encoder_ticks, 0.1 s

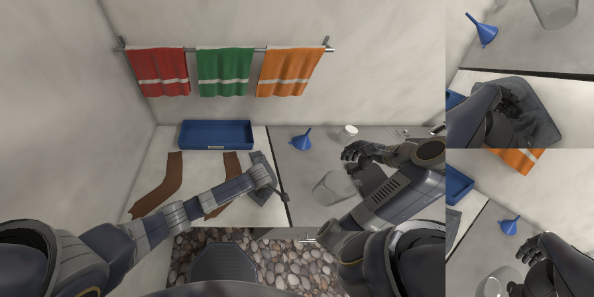R joints 56 33 -8 118 28 -115 -16, 379 -430 551, 0 0 -100, 98 -21 0, 41, tips 15 19 124, 21 75 126, 4 75 126, -13 75 122, -28 78 109. L joints -27 32 -40 71 10 -72 22, 382 -182 317, -13 12 -98, -71 68 18, 48, tips 15 -15 124, 21 -78 125, 4 -78 125, -12 -79 122, -28 -81 109. Torso joints 753. Base. Head 0 52. Camera 109 -2 985, 62 0 -79, 0 -100 0
2682,2423,1959,3387,2365,736,1866,41,15,19,124,21,75,126,4,75,126,-13,75,122,-28,78,109,1739,2417,1590,2857,2166,1234,2303,48,15,-15,124,21,-78,125,4,-78,125,-12,-79,122,-28,-81,109,753,0,0,2048,2048,2639

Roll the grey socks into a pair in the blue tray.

2682,2423,1959,3387,2365,736,1866,42,15,20,124,21,76,126,4,75,126,-13,75,122,-28,78,109,1757,2387,1583,2910,2133,1249,2307,45,15,-20,124,21,-76,125,4,-79,125,-12,-74,122,-28,-75,109,753,0,0,2048,2049,2638
